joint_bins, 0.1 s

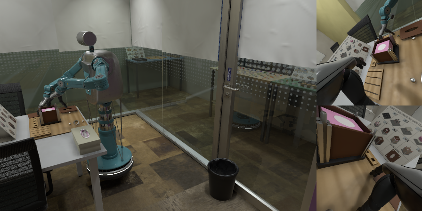R joints 45 42 -64 92 49 -47 22, 489 -174 776, -13 7 -99, 88 46 -8, 96, tips 15 -17 121, 21 108 123, 5 112 122. L joints 52 74 -56 125 73 -52 3, 419 252 951, 0 0 -100, -70 71 0, 96, tips 15 29 113, 22 -122 114, 4 -123 115. Torso joints 324. Base. Camera 530 2005 1517, -45 -82 -34, -87 49 -2

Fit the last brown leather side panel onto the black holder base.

129 131 127 128 133 129 121 255 128 128 128 128 128 128 128 128 128 128 128 128 128 128 128 128 255 128 128 128 128 128 128 128 128 128 128 128 128 128
